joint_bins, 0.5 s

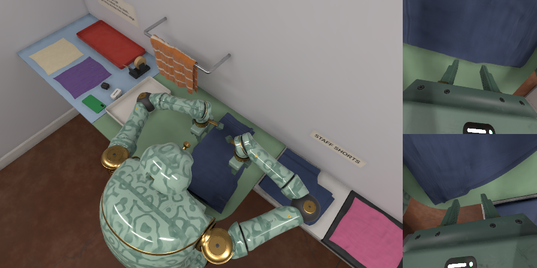R joints 115 36 -87 118 -117 117 -43, 440 -124 134, -2 -1 -100, 100 -6 -2, 50. L joints 100 29 -69 112 142 -136 45, 473 98 138, 4 -3 -100, -100 -3 -3, 50. Torso joints 194. Base. Camera 18 -254 1129, 40 32 -86, 62 -79 -1

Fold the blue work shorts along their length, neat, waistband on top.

128 128 129 128 127 127 129 115 134 135 123 135 138 128 116 116 126 128 128 128
